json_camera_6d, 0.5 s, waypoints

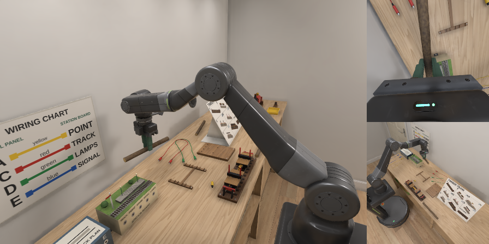R -161 113 953, 5 92 38, 74 22 -63, 20. Base. Camera 651, -6 -92 -38
{"arm": {"position": [-0.161, 0.113, 0.953], "rotation": [0.668, -0.316, 0.674, 0.742, 0.219, -0.633], "gripper": 0.020}, "base": [0.000, 0.000, 0.000]}

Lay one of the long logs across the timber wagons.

{"arm": {"position": [0.036, 0.113, 0.957], "rotation": [0.594, -0.338, 0.730, 0.802, 0.182, -0.568], "gripper": 0.000}, "base": [0.000, 0.000, -0.001]}
